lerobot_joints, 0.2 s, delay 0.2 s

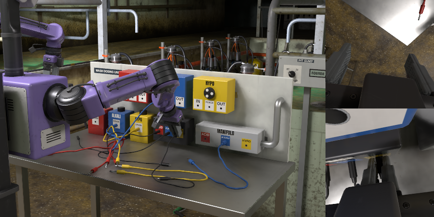R joints 117 45 44 93 -87 -47 67, 651 -280 82, 55 0 -83, 0 -100 0, 11. L joints 166 24 24 105 -4 -96 -6, 437 230 284, -6 13 -99, -91 -42 0, 94. Torso joints 670. Base. Camera -1001 -1210 610, 83 51 -22, 52 -85 0
{"right_j1.pos": 117.4, "right_j2.pos": 44.9, "right_j3.pos": 44.2, "right_j4.pos": 92.9, "right_j5.pos": -87.4, "right_j6.pos": -47.3, "right_j7.pos": 66.7, "right_grip.pos": 12, "left_j1.pos": 166.0, "left_j2.pos": 23.6, "left_j3.pos": 24.1, "left_j4.pos": 105.1, "left_j5.pos": -4.2, "left_j6.pos": -95.6, "left_j7.pos": -5.8, "left_grip.pos": 100, "t1.pos": 669.6, "forward.pos": 0.0, "left.pos": 0.0, "turn_left.pos": 0.0}

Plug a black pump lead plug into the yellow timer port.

{"right_j1.pos": 118.3, "right_j2.pos": 47.2, "right_j3.pos": 44.3, "right_j4.pos": 96.3, "right_j5.pos": -92.1, "right_j6.pos": -47.5, "right_j7.pos": 70.3, "right_grip.pos": 0, "left_j1.pos": 166.2, "left_j2.pos": 23.6, "left_j3.pos": 24.2, "left_j4.pos": 105.0, "left_j5.pos": -4.0, "left_j6.pos": -95.7, "left_j7.pos": -5.8, "left_grip.pos": 100, "t1.pos": 668.7, "forward.pos": 0.5, "left.pos": 0.0, "turn_left.pos": 0.1}
